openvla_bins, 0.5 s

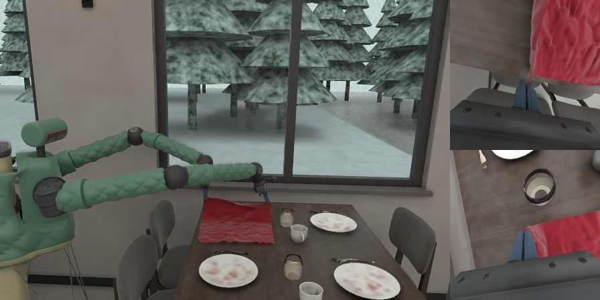R 241 287 1961, 38 85 36, -6 41 -91, 2. L -112 273 1983, -1 98 22, -6 22 -97, 2. Camera 843, 1 -97 -23

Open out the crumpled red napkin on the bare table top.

129 161 187 144 132 105 7 131 161 188 128 128 128 0
